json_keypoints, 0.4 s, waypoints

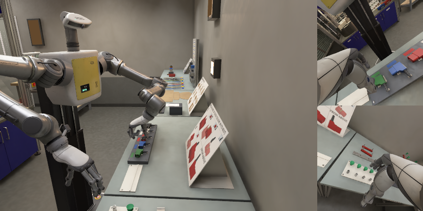R 442 -503 1022, 0 0 -100, 100 0 0, 104, tips 9 -10 133, 25 112 135, 6 113 135, -11 113 131. L 425 -32 963, -1 2 -100, 98 18 0, 20, tips 16 -26 122, 17 -76 124, 7 -47 78, -11 -43 71. Base. Camera 878 -980 1475, -31 90 -30, 95 32 -3
{"right": {"points": [442.6, -503.4, 1141.9, 380.5, -503.4, 1022.0, 504.2, -503.4, 1021.7], "thumb": [8.8, -10.0, 133.1], "index": [24.9, 112.3, 134.9], "middle": [6.5, 112.7, 135.3], "ring": [-11.4, 113.1, 131.3]}, "left": {"points": [426.1, -34.4, 1083.1, 444.8, -27.8, 963.1, 405.5, -35.2, 963.2], "thumb": [15.6, -25.6, 122.3], "index": [17.1, -76.5, 123.9], "middle": [6.7, -47.1, 77.9], "ring": [-10.5, -43.4, 71.4]}, "base": [0.0, 0.0, 0.000]}

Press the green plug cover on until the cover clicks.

{"right": {"points": [442.9, -503.9, 1141.0, 380.8, -504.0, 1021.1, 504.5, -504.0, 1020.9], "thumb": [8.8, -9.9, 133.1], "index": [24.9, 112.2, 134.9], "middle": [6.5, 112.7, 135.4], "ring": [-11.4, 113.0, 131.4]}, "left": {"points": [426.5, -33.4, 1135.8, 454.2, -26.5, 1015.8, 397.9, -37.1, 1015.9], "thumb": [13.3, -13.8, 128.2], "index": [16.1, -88.2, 129.8], "middle": [6.7, -47.1, 79.8], "ring": [-10.6, -43.5, 70.7]}, "base": [0.3, 0.2, -0.001]}
